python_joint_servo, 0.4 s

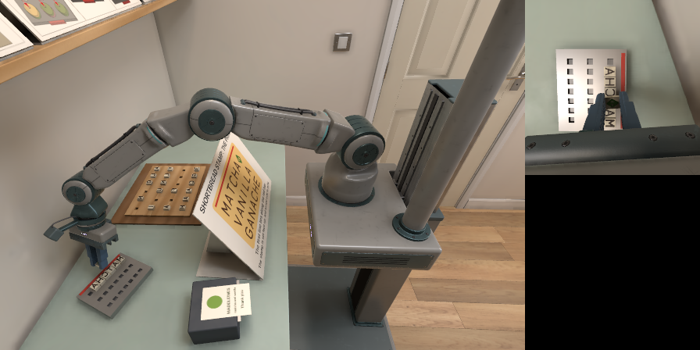R joints -11 66 7 54 12 51 113, 743 231 76, 9 29 -95, 96 -28 0, 19. Torso joints 615. Base. Camera 265 620 710, 6 -77 -64, -100 -5 -3
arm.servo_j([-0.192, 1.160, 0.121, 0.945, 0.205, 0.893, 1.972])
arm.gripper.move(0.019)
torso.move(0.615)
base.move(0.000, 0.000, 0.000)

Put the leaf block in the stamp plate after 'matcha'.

arm.servo_j([-0.300, 1.301, 0.069, 0.687, 0.211, 0.964, 2.147])
arm.gripper.move(0.009)
